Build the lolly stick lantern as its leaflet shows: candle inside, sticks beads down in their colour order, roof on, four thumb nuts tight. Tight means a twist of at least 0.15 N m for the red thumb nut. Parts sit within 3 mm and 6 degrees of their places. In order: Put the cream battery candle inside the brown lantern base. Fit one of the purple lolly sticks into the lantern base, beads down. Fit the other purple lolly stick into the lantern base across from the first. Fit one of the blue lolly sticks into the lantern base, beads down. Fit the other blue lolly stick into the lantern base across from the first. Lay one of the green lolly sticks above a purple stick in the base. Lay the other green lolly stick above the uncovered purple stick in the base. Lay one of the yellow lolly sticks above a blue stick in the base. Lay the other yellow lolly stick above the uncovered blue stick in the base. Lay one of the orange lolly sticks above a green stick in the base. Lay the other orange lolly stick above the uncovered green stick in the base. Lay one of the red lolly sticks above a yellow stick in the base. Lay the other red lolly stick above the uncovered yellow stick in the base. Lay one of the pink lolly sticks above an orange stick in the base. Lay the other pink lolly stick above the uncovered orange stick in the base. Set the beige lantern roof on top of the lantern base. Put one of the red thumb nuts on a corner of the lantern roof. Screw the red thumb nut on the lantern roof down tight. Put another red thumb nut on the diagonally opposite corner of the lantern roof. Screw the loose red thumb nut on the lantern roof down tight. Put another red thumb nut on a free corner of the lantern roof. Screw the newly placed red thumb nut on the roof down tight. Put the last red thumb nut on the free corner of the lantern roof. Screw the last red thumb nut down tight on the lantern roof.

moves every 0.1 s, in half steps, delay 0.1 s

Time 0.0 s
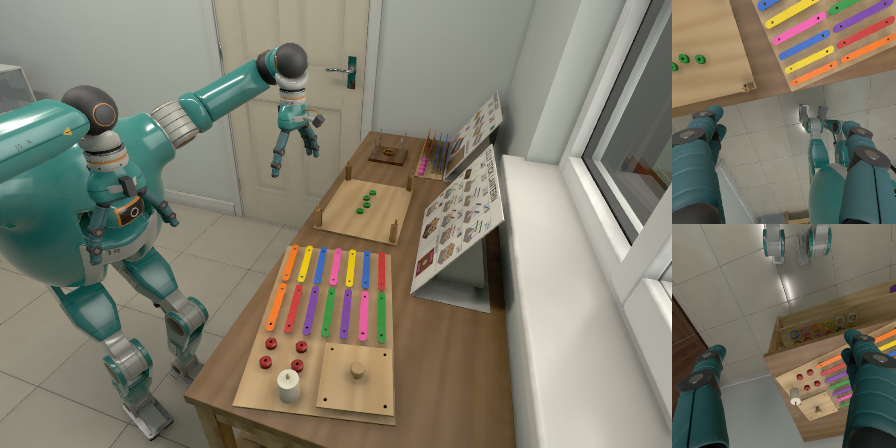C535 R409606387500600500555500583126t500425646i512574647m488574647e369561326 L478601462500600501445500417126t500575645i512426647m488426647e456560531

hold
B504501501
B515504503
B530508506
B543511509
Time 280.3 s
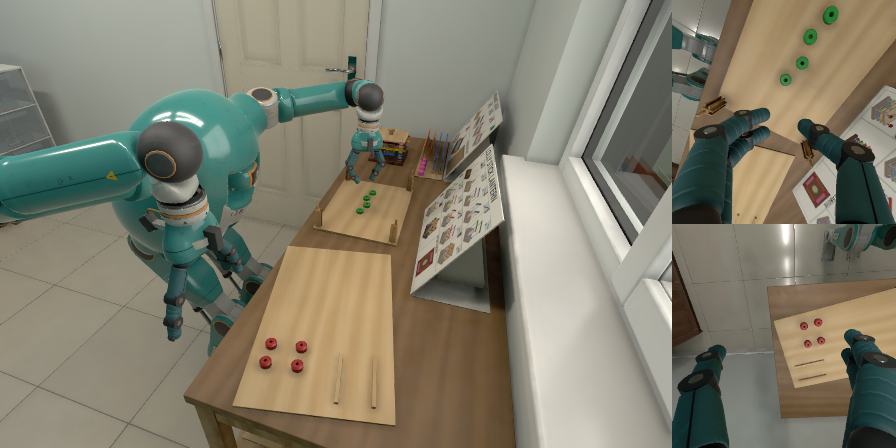C535 R453606351500600500531500595126t500425646i512574647m488574647e381568356 L526629496500600501599499516030t500524646i512477647m488477647e520586568

L469504396498490500500e521492400
L471504397500490500500e513476403
L469508398500488500500
L469512396498488500500
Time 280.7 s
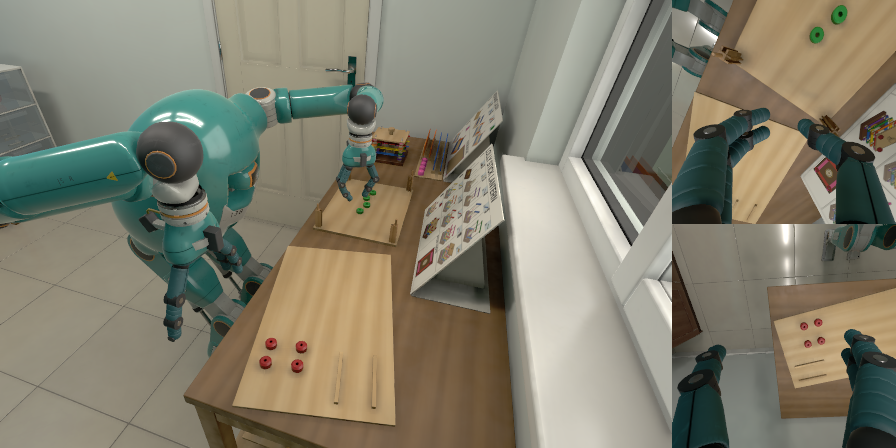C535 R453606351500600500531500595126t500425646i512574647m488574647e381568356 L518630470501600501597499526030t500524646i512477647m488477647e525584546

L471516399498490500500
L471520399498488500500
L471524399498488500500
L470528401498490500500
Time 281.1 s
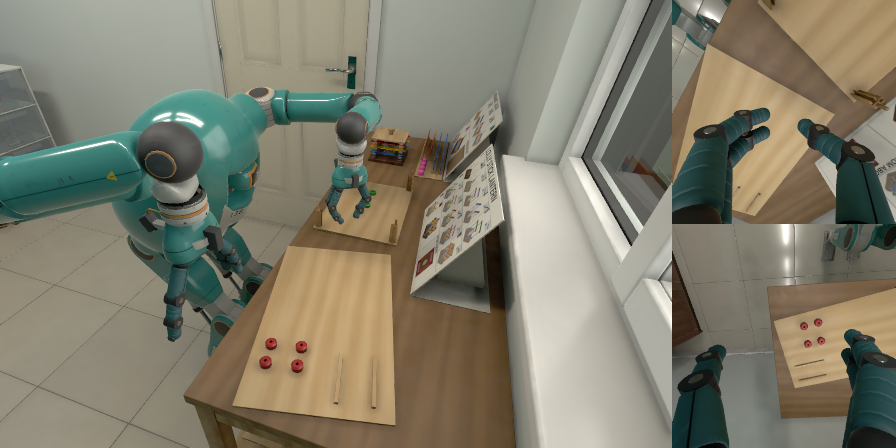C535 R453606351500600500531500595126t500425646i512574647m488574647e381568356 L511634447500600501594499535030t500524646i512477647m488477647e524585523

L471528399498490500500
L470530401498488500500
L470530401498488500500
L470528401498490500500
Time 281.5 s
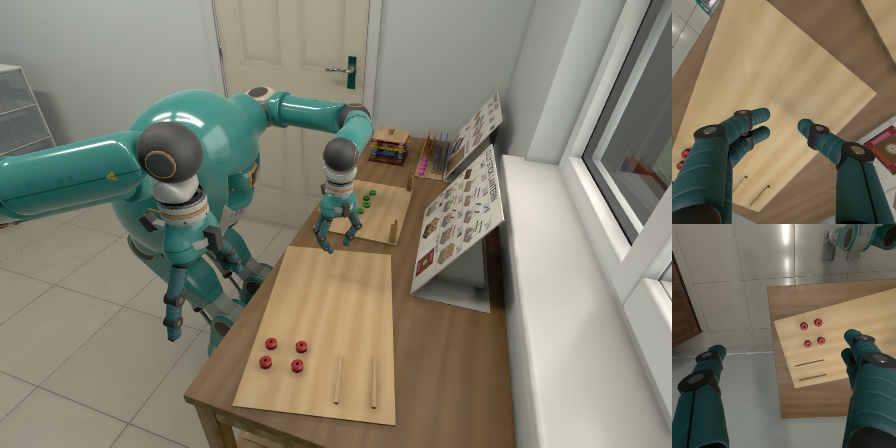C535 R453606351500600500531500595126t500425646i512574647m488574647e381568356 L505641425500600500590500543030t500524646i512477647m488477647e516588501

L471528405498490500500
L478522424498492500500
L485516448498494500500
L495508475
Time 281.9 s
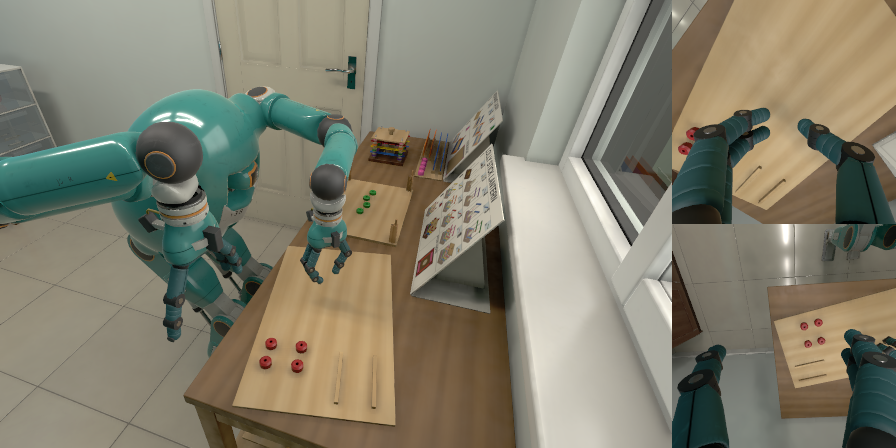C535 R453606351500600500531500595126t500425646i512574647m488574647e381568356 L499646408500600501588500548030t500524646i512477647m488477647e503590482

hold
hold
hold
L500500500 B500499500
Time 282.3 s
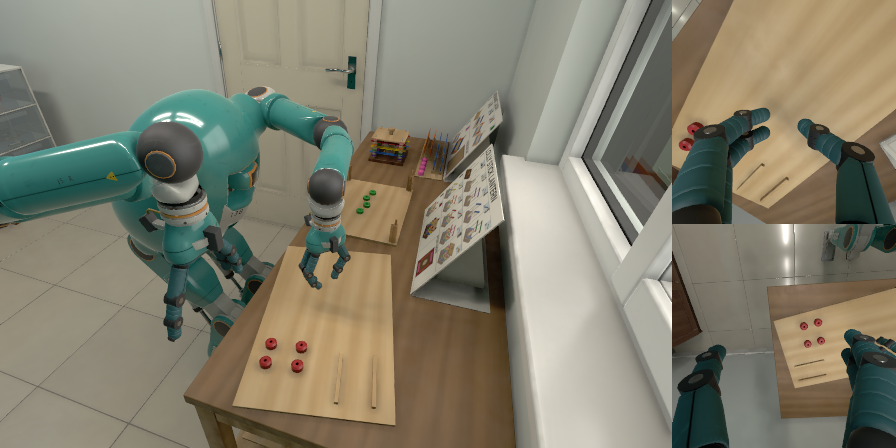C535 R453606351500600500531500595126t500425646i512574647m488574647e381568356 L499647405500600500587500550030t500524646i512477647m488477647e500590479

B500496500
B500490500
B500484501
B500478501
